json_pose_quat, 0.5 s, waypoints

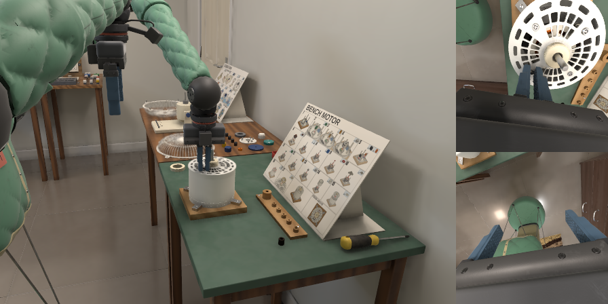R 453 -183 369, 0 0 -100, 0 -100 0, 110. L 663 -11 139, 0 0 -100, 100 -7 0, 8. Camera 511 -948 540, 21 91 -35, 98 -22 3
{"right": {"position": [0.453, -0.183, 0.369], "rotation": [0.000, 1.000, 0.000, -0.001], "gripper": 0.110}, "left": {"position": [0.663, -0.011, 0.139], "rotation": [0.001, -0.732, -0.682, 0.001], "gripper": 0.008}}

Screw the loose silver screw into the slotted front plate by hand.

{"right": {"position": [0.454, -0.183, 0.368], "rotation": [0.001, 1.000, 0.000, -0.001]}, "left": {"position": [0.664, -0.012, 0.139], "rotation": [-0.001, -0.924, -0.382, 0.000], "gripper": 0.000}}
